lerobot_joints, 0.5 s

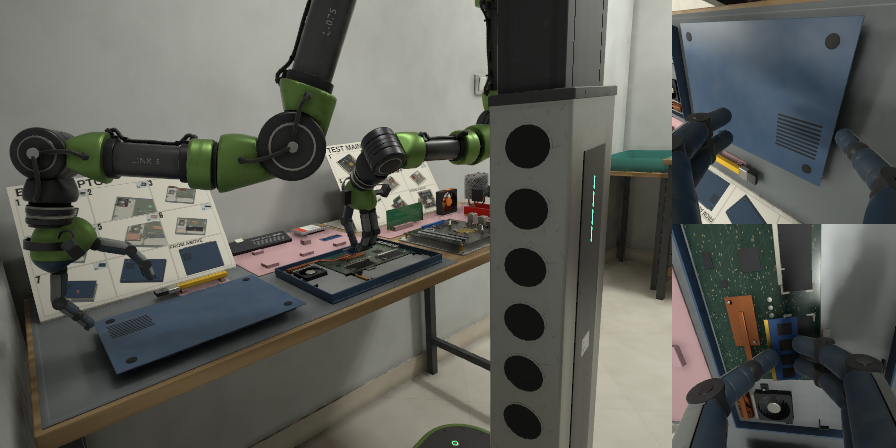R joints -71 -11 105 -48 -86 -99, 284 54 62, 15 -3 -99, -97 17 -16, 13, tips 0 -14 145, 12 16 147, -12 16 147. L joints 52 15 84 -6 -89 -153, 366 556 98, -9 -47 -88, 15 87 -48, 96, tips 0 57 145, 12 -56 146, -12 -55 146. Torso joints 725. Base. Camera -352 770 343, 68 -69 -24, -73 -68 -9
{"right_j1.pos": -71.1, "right_j2.pos": -11.1, "right_j3.pos": 104.8, "right_j4.pos": -48.5, "right_j5.pos": -86.0, "right_j6.pos": -98.7, "right_grip.pos": 10, "right_thumb_x.pos": 0.0, "right_thumb_y.pos": -14.0, "right_thumb_z.pos": 145.2, "right_index_x.pos": 11.5, "right_index_y.pos": 16.2, "right_index_z.pos": 146.7, "right_middle_x.pos": -11.5, "right_middle_y.pos": 16.3, "right_middle_z.pos": 146.7, "left_j1.pos": 52.0, "left_j2.pos": 15.1, "left_j3.pos": 84.5, "left_j4.pos": -5.7, "left_j5.pos": -89.4, "left_j6.pos": -152.5, "left_grip.pos": 76, "left_thumb_x.pos": 0.0, "left_thumb_y.pos": 57.3, "left_thumb_z.pos": 145.3, "left_index_x.pos": 11.5, "left_index_y.pos": -55.7, "left_index_z.pos": 146.4, "left_middle_x.pos": -11.5, "left_middle_y.pos": -55.5, "left_middle_z.pos": 146.4, "t1.pos": 724.7, "forward.pos": 0.0, "left.pos": 0.0, "turn_left.pos": 0.0}

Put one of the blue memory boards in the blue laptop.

{"right_j1.pos": -73.8, "right_j2.pos": -10.2, "right_j3.pos": 100.9, "right_j4.pos": -48.7, "right_j5.pos": -86.0, "right_j6.pos": -94.6, "right_grip.pos": 0, "right_thumb_x.pos": 0.0, "right_thumb_y.pos": -4.5, "right_thumb_z.pos": 141.1, "right_index_x.pos": 11.5, "right_index_y.pos": 7.8, "right_index_z.pos": 144.0, "right_middle_x.pos": -11.5, "right_middle_y.pos": 7.2, "right_middle_z.pos": 143.6, "left_j1.pos": 52.1, "left_j2.pos": 15.1, "left_j3.pos": 84.5, "left_j4.pos": -5.6, "left_j5.pos": -89.4, "left_j6.pos": -152.5, "left_grip.pos": 76, "left_thumb_x.pos": 0.0, "left_thumb_y.pos": 57.7, "left_thumb_z.pos": 145.3, "left_index_x.pos": 11.5, "left_index_y.pos": -56.0, "left_index_z.pos": 146.3, "left_middle_x.pos": -11.5, "left_middle_y.pos": -56.2, "left_middle_z.pos": 146.3, "t1.pos": 724.7, "forward.pos": 0.1, "left.pos": 0.0, "turn_left.pos": 0.0}
